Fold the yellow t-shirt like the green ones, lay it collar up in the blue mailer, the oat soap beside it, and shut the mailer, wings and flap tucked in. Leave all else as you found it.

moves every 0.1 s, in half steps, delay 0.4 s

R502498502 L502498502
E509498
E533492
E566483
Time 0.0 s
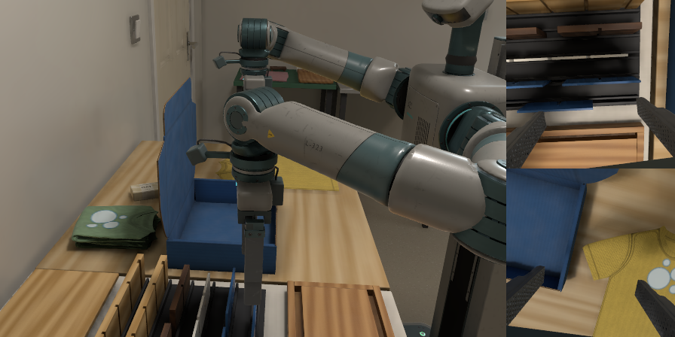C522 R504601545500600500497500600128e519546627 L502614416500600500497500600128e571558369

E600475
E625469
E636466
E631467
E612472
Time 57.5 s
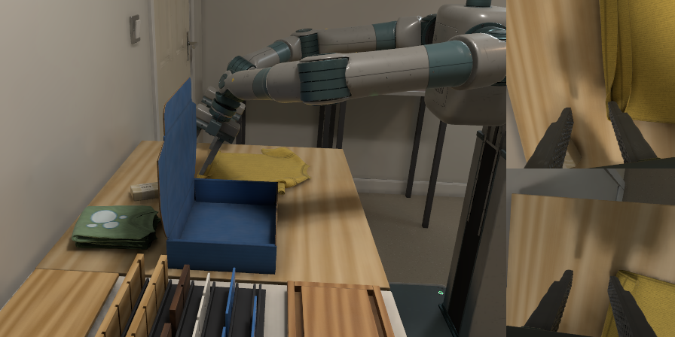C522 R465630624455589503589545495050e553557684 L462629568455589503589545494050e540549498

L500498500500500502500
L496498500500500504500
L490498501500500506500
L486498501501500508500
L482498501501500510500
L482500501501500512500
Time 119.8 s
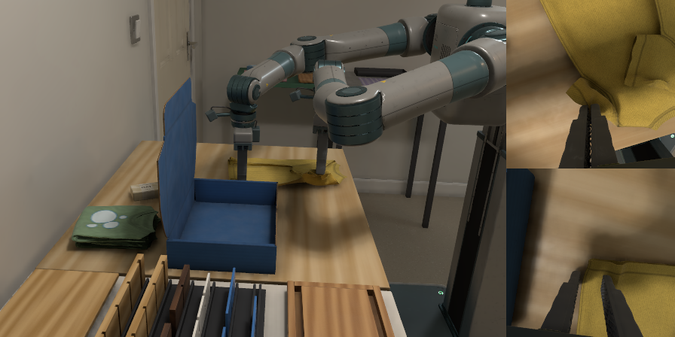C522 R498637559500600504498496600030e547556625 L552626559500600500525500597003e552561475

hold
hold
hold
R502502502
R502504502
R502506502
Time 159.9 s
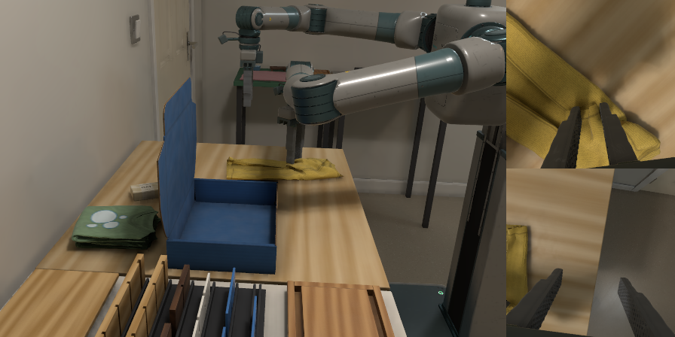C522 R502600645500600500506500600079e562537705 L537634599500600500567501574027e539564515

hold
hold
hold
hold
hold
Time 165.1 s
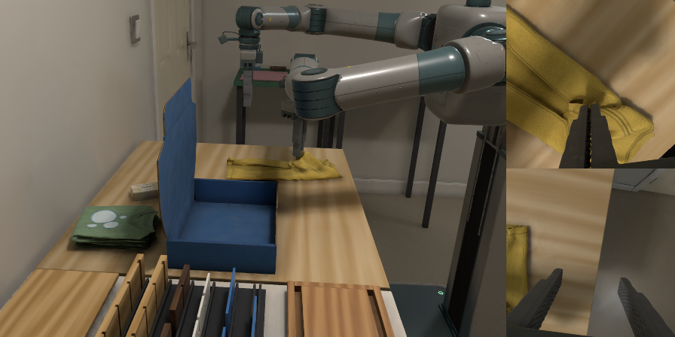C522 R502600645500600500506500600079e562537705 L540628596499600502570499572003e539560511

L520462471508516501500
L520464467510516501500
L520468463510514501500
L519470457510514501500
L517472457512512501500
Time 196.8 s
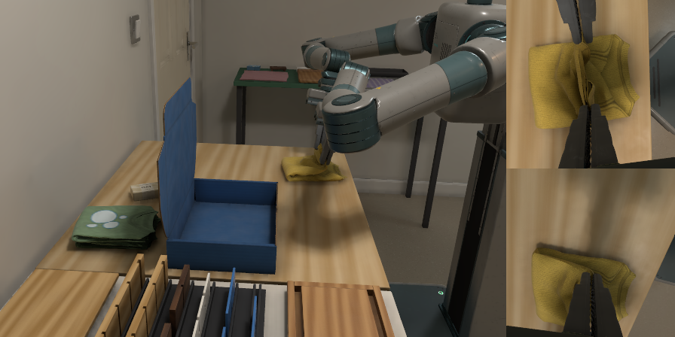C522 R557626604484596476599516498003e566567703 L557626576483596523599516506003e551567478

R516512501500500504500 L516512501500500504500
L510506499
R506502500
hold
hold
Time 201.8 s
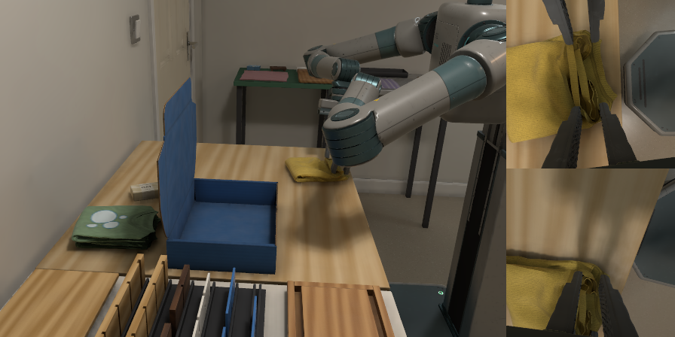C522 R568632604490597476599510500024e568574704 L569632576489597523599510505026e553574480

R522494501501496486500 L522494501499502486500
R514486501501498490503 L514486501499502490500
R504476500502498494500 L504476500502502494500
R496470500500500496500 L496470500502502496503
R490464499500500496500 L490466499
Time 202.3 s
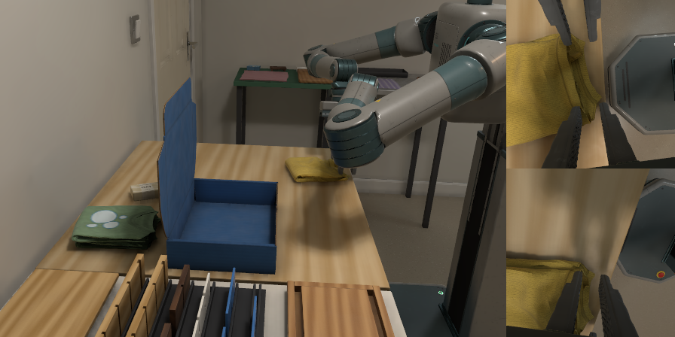C522 R574633604501597476600500503024e568573704 L574633576500597524600500502026e554574479

R488462499 L488462501500500496500
R488462499 L488462501
R488462499500498498503 L488462501
R488464501 L490464501500502498500
R490468501 L490468501
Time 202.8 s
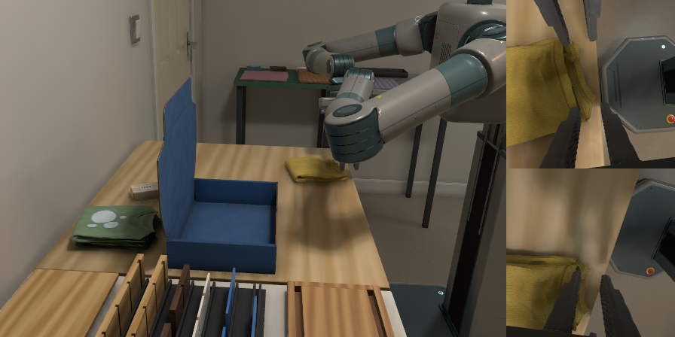C522 R574629604506597476600495504027e567570704 L575629576505597524600494501029e553571478

R494476500500500498500 L494476498
R496482498 L496482498
hold
hold
hold
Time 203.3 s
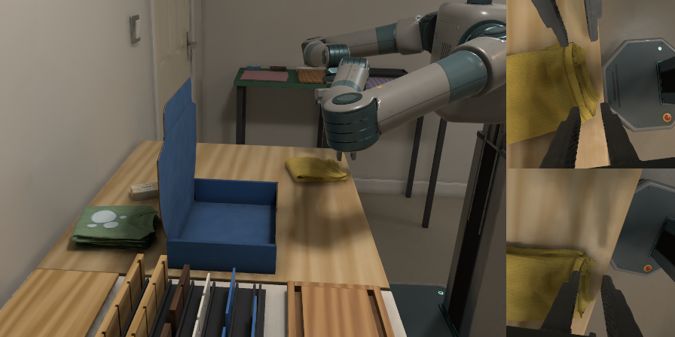C522 R571621604508597476600493504030e565565704 L572621577507597524600493500029e551565478

hold
R494500500 L494500500500500498500
R482502499500498498500 L484502499500498496500
R464506496502496494500 L466506498500498494500
R445508494501494490500 L450510497501498492500
R433510490501492490500 L436512496501498490500
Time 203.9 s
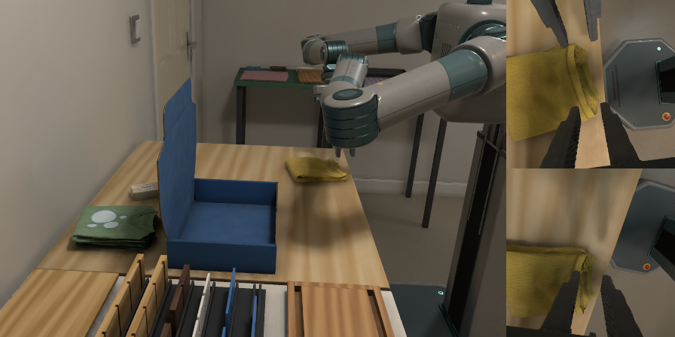C522 R571619604509597476600492504030e564563703 L571619576507597524600492500029e551564478

R425512489501492488500e482494475 L430512497501498488500
R423512489501490490500 L428512497501496488500
R421512491501492490500 L428512497501496490500
R423512491499492490500 L428512497501496490500
R423512491499492488500 L428512497501498490500
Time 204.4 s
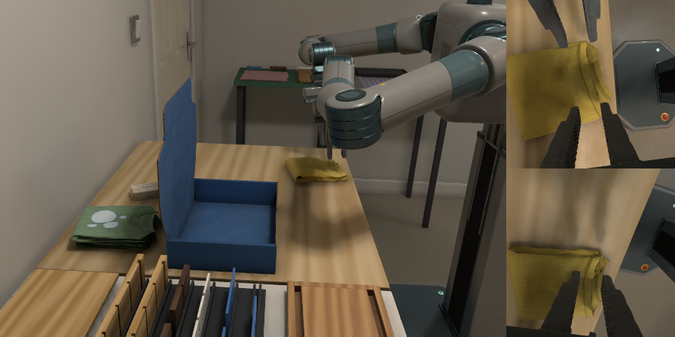C522 R563621603514596477599488507030e563563702 L564621576512596524599488501029e552564476

R425512491501492488500 L430510497501498488500
R429510491501492490500 L434510496501498490500e491498517
R443508492502494494500 L446508498499498492500
R460504495500496496500 L462506499500498496500
R478502497500498498500 L480502499500498498500
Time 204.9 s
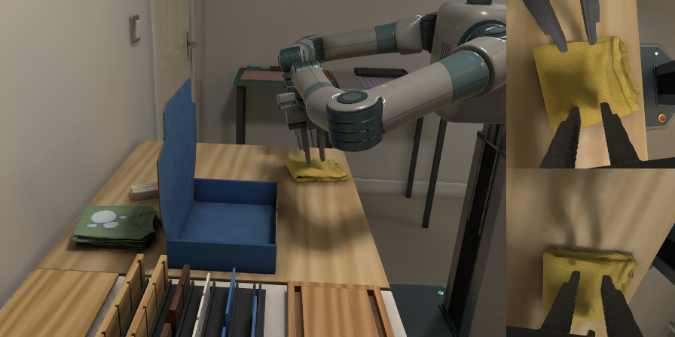C522 R547624601523595479597479513030e559563695 L549624575520595525598479503029e552564475

hold
hold
hold
hold
hold
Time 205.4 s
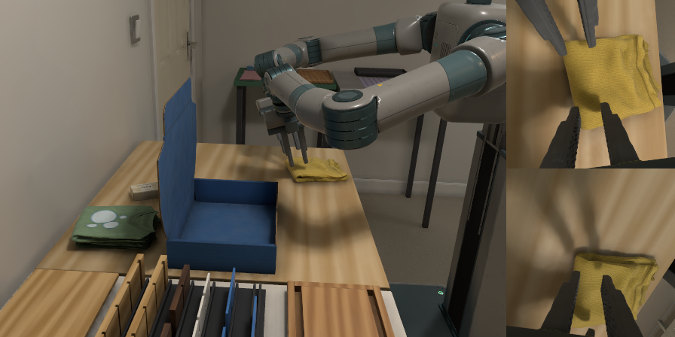C522 R535625599530593480595473517030e556563687 L538626575525593526596473504029e551564478

R502504500 L502504500
R502512500 L500512500
R502524500 L500524500
R500534500 L500534500
R500540500 L502540498
R498542500 L502542498
R500536500 L500534498
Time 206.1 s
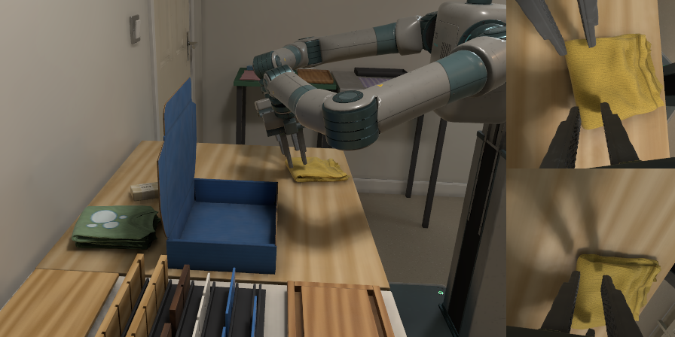C522 R535627599530593480595473517030e556563687 L537627575525593526596473504029e551565478

R500526500 L500526498
R502514500500500500497 L502516500
R502506500500500500509
hold
hold
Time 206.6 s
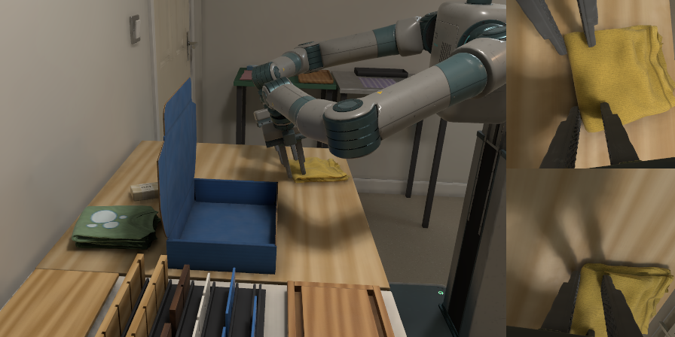C522 R534635599530593480595473517030e556568686 L537634574525593526596473504029e552569478

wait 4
R502500500 L502500500
R504502500 L502502502
R504506500 L502504502
R504506500 L504506502
R504506500
hold
L502504502
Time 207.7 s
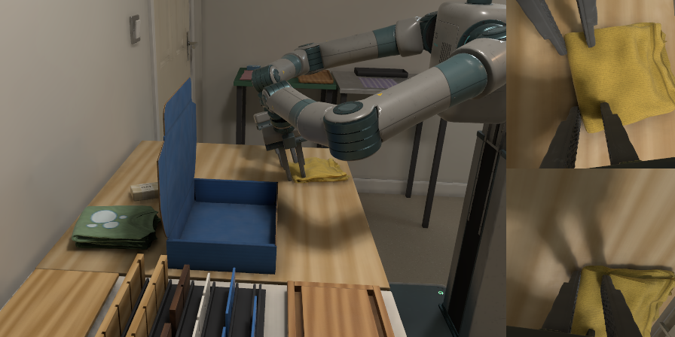C522 R534636599530593480595473517029e557569686 L537636574525593526596473504029e553570478

hold
R504504500
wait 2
R504504500500500500495 L504504502500500500496
hold
R506504500500500500490 L506502502500500500496
R506502500500498498490
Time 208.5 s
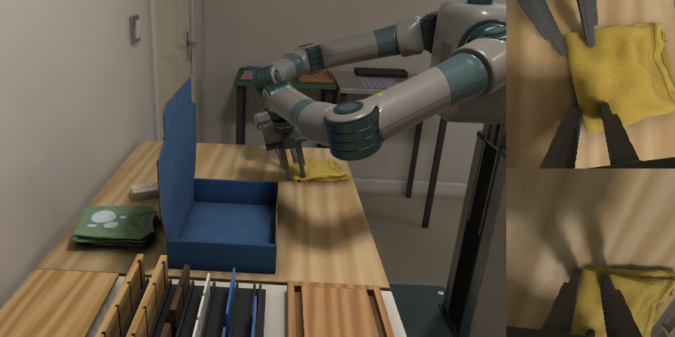C522 R534636599530593480595474517029e557569686 L537636574525593526596473504029e552570478

R508502499500498498490
hold
R506502500 L504502502
hold
R504502500500500500497 L506504502500500500495
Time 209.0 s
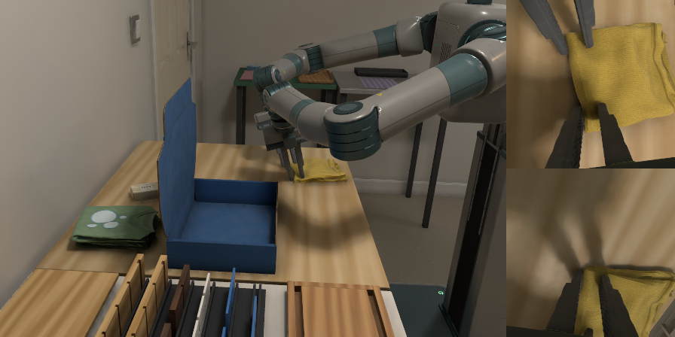C522 R535637599530594481595474517019e557569686 L537636574525594526596474504021e552570478

R506502500
R506502502500500500496 L506502502500500500496
R508502501 L506502502
R506502502500500500496 L506504502500500500495
L506504502
R504502500500500500495 L506504500500500500495
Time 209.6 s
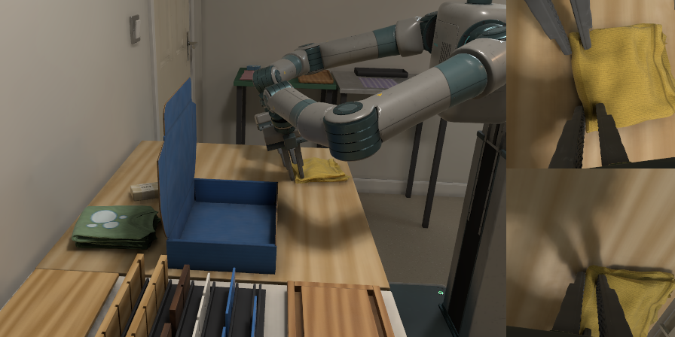C522 R535637599530594481595474518017e557569686 L538637575525593526596473504017e553570478

R506502502500500500495 L506504500500500500495
hold
R504504502
L504504500
hold
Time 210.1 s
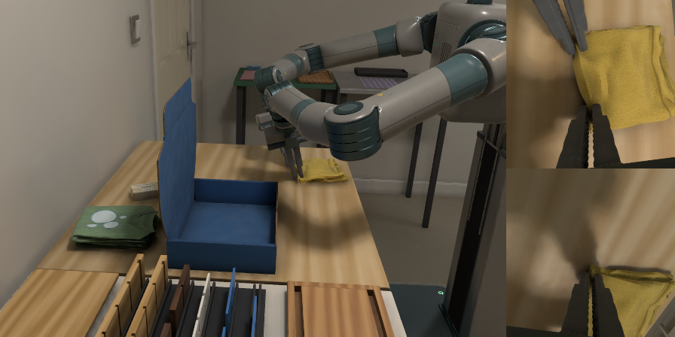C522 R536637599530593481595473518006e557569686 L538636575525593526596473504007e553570478

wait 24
R504498500500502500500 L504500500
R508492501500504502500 L506494500500502502500
R512480501500508504500 L508482499500506504500
R516468501498510506500 L510470499498508506500
R522454501499514508500 L512458499499510508500
R524448500499516510500 L514450499499512510500
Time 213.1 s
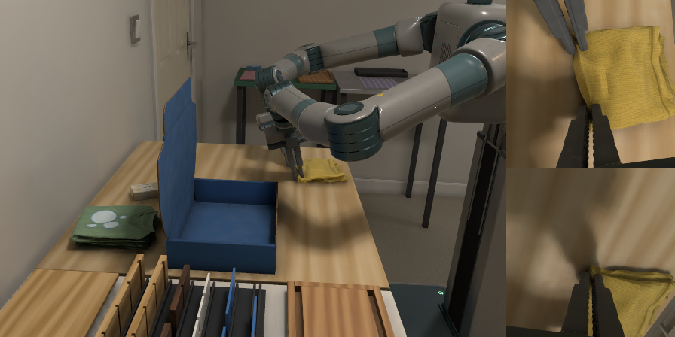C522 R536637599530593481595473517006e557569686 L539636575525593526596473504006e553570478

R526442500499518510500 L514446501499514512500
R526442500501520510500 L514442501501514512500
R526442500501520510500 L512442499501512510500
R524442500501518512500 L514442497499512510500
R520440499499512512500 L514442497499508512500
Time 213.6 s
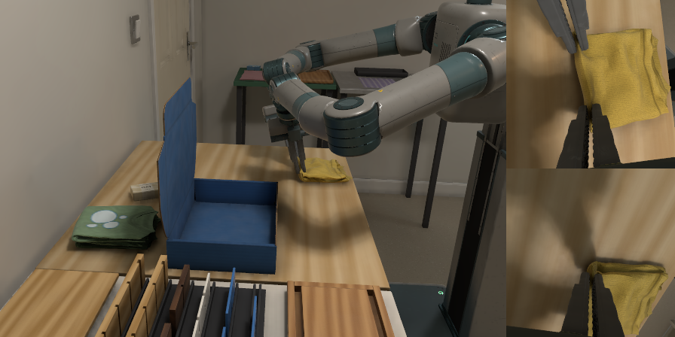C522 R539631599524595478597478510006e558567691 L540630574522594524597477499006e552567477

R518440499499508512500 L514442497499502512500
R516440497501504512500 L514440497501498512500
R514440497501504512500 L514440497501498512500
R514440497501504512500 L514440497501498514500
R514440497501504514500 L514440497501498514500
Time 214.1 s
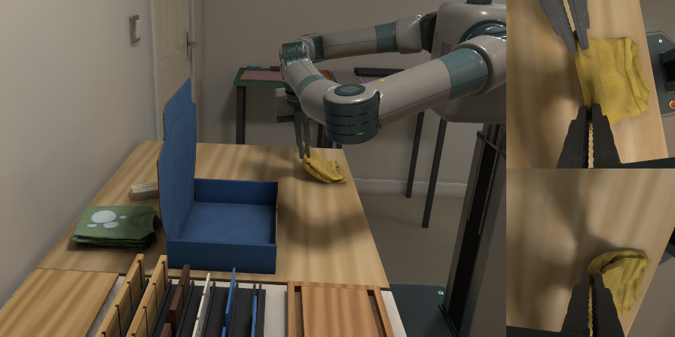C522 R544619599513596476599486498006e559561696 L543619574516596522599486491006e551560477

R514440497501504514500 L514440497501498512500
R514440497501504514500 L514440497501498512500e498458494
R514440497501502512500 L514440495501496512500
R512440497501502512500 L512440495501496512500
R508440495501502510500 L508440495501498512500
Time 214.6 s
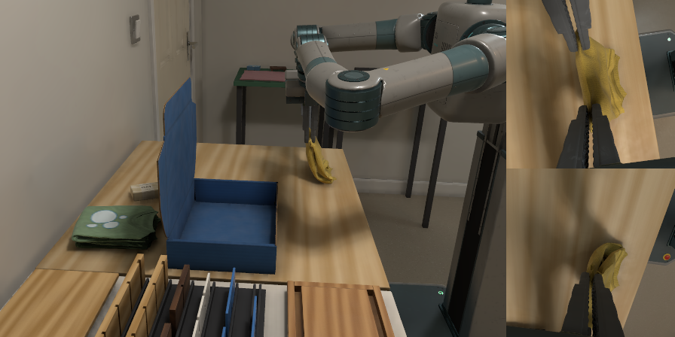C522 R546607598504597476600495495006e559553697 L545607574507597523600495492006e550553475

R504442496501502510500e493454490 L502442498501498510500
R498442496501504510500 L498442498501498510490
R496442498501502510500 L496444496501498510500
R494442498501502510500 L496444496501498510500
R496444498501502508500 L494444496501498510500
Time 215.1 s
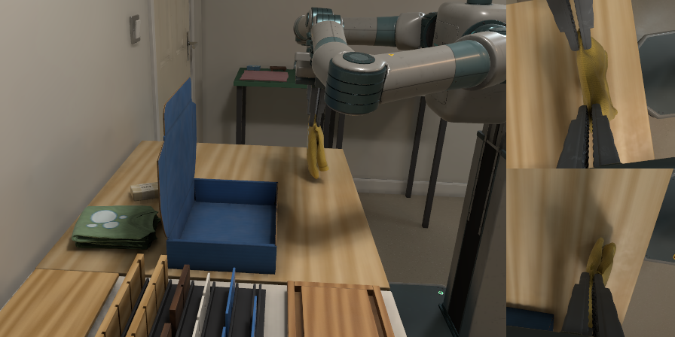C522 R548595598495597476600504493006e557545696 L547595573498597524600504494006e550545474

R494448496501502508500 L494448498501498508500
R496454496501502508500 L496454498501498508500
R496464498 L498464498
R498476500500502504500 L498474498
R500486500
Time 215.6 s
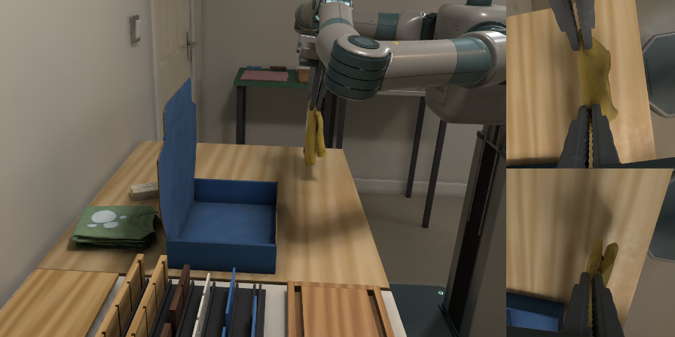C522 R547584597488597477599510491006e556536695 L546584572491597524599510496005e550538473

L500492500498500502500
R502496500500500502500
hold
hold
hold
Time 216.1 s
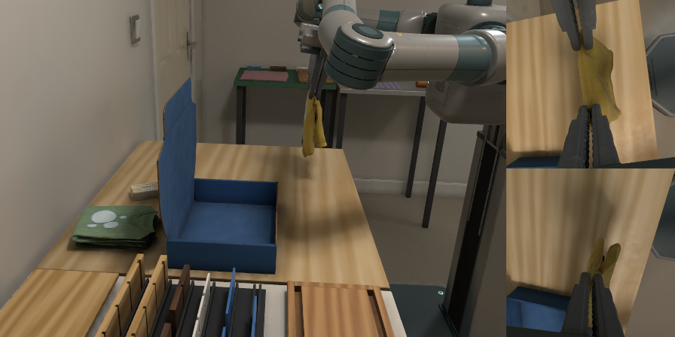C522 R546577597484596477599514490006e556531694 L545577572488596525599514497005e550533473

hold
hold
hold
hold
hold
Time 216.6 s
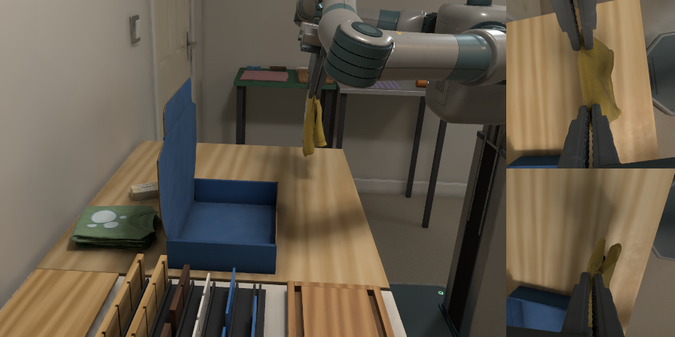C522 R546577597484596477598514490005e556531694 L545577572487596524599514497005e550533474

hold
hold
hold
hold
hold
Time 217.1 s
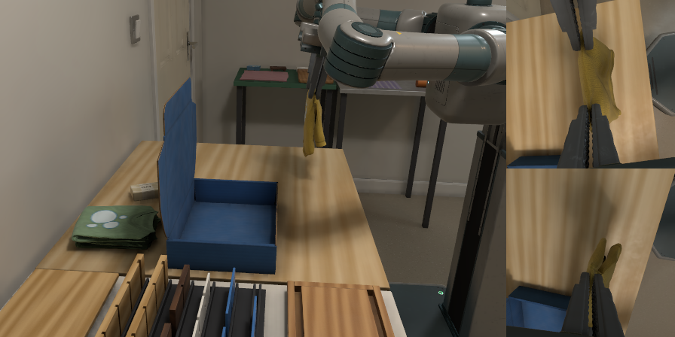C522 R546577596484596477598514490005e556531694 L545577572487596524599514497005e550533474

hold
hold
hold
B500503500
B501511500
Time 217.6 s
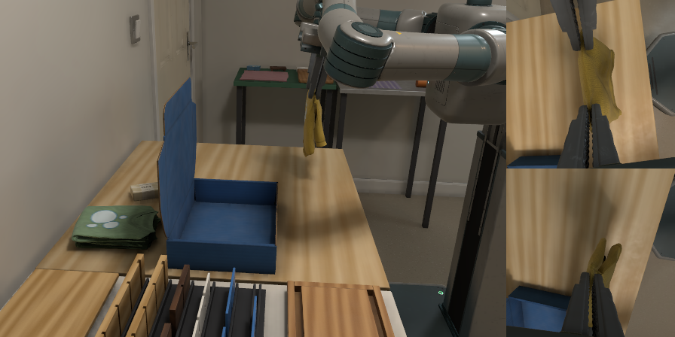C522 R546577596484596477598514490005e556531694 L545577572487596524599514497005e550533474

B502521500
L502500494 B503531500
B504540500
B505548500
B505555500
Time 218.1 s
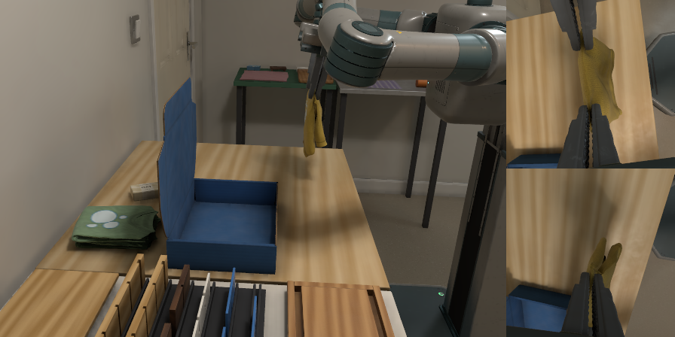C522 R546577595484596477598514490005e556531692 L544576570487596523599514497005e550533472

B506561500
B507565499
B507568500
B506569500
B506569500
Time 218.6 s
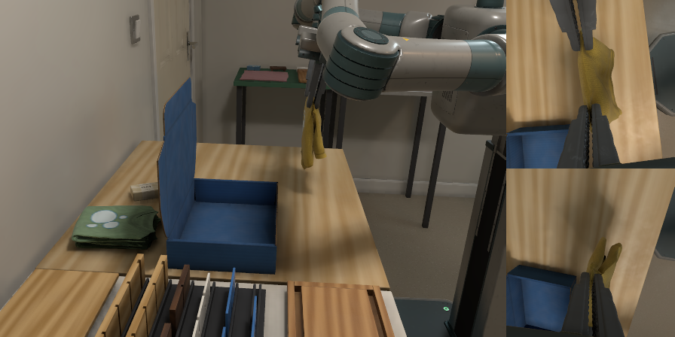C522 R542577570484596477598514490005e552531670 L540577545487596524599514497005e546533450

B507567500
B507564500
B506560500
B505555500
B504547500
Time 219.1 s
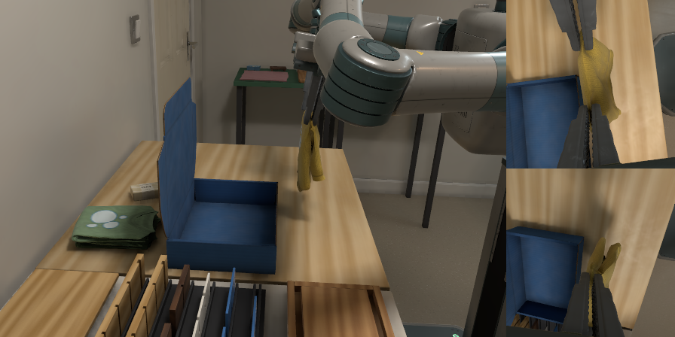C522 R536577533484596477598514490005e546531634 L534577508487596524599514497005e540533414

B504539500
B503530500
B502520500
B501510500
hold
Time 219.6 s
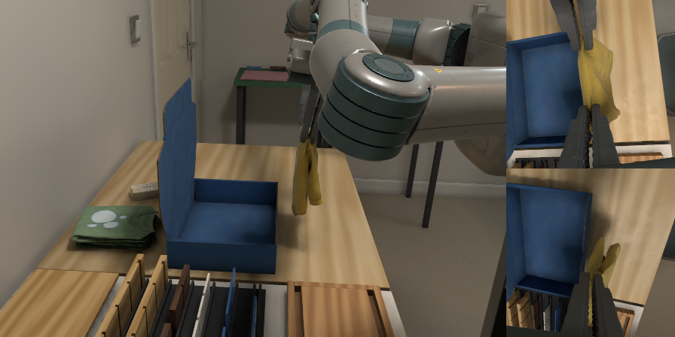C522 R531577503484596478598514490005e541531604 L529577479487596524599514497005e535533384

hold
hold
hold
hold
hold
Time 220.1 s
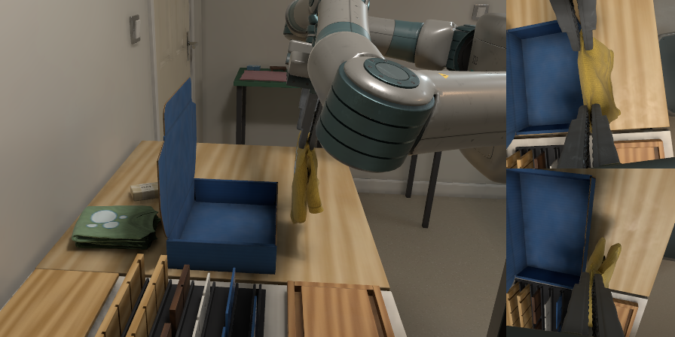C522 R530577497484596477598514490005e540531594 L528577472487596524599514497005e533533375

hold
hold
hold
hold
hold
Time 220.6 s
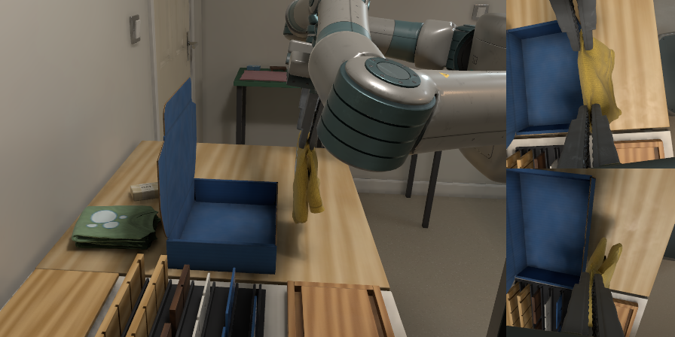C522 R530577497484596477598514490005e540531594 L528577472487596524599514497005e533533374

hold
hold
hold
hold
hold
